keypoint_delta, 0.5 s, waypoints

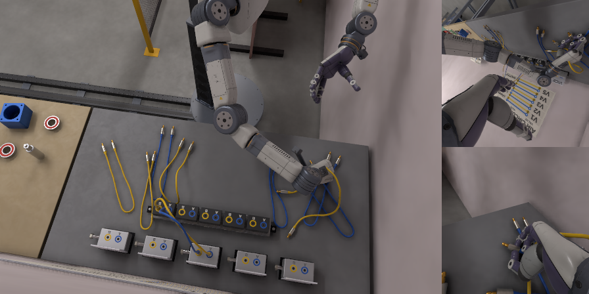R 339 1185 402, -6 97 25, 93 -3 36, 0, tips 18 36 105, 18 58 108, 6 43 69, -10 40 61, -21 40 55. L 337 854 528, 0 -2 -100, 85 -52 1, 96, tips 15 12 123, 21 -106 124, 4 -106 125, -13 -107 122, -28 -104 102. Base. Camera 1184, -1 92 38, 100 1 0

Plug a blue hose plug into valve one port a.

R500488500t501506497i502492496m500500495r500501496l500501496 L500500500t500500500m500500500 B500500500
